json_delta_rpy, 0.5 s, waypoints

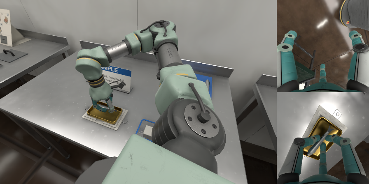R 360 -337 53, -13 -1 -99, -18 98 1, 16, tips 0 -17 146, 14 8 145, -13 8 146. L 164 587 233, 0 0 -100, 0 -100 0, 142, tips 0 82 147, 71 -41 147, -71 -41 147. Base. Head -62 44. Camera 63 -72 521, 34 -64 -69, -88 -47 0

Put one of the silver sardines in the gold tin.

{"right": {"position": {"x": 0.4, "y": -1.1, "z": -14.4}, "rotation": {"roll": 0.3, "pitch": -0.5, "yaw": -0.2}, "grip": 0.01, "thumb": {"thumb_x": 0.0, "thumb_y": 5.2, "thumb_z": -2.1}, "index": {"index_x": -0.2, "index_y": -3.0, "index_z": -0.8}, "middle": {"middle_x": 0.2, "middle_y": -3.8, "middle_z": -1.0}}, "left": {"position": {"x": -0.2, "y": -0.1, "z": 0.1}}, "base": {"forward": 0.1, "left": -0.1, "turn_left": 0.0}, "head": {"pan": 0.1, "tilt": 0.0}}
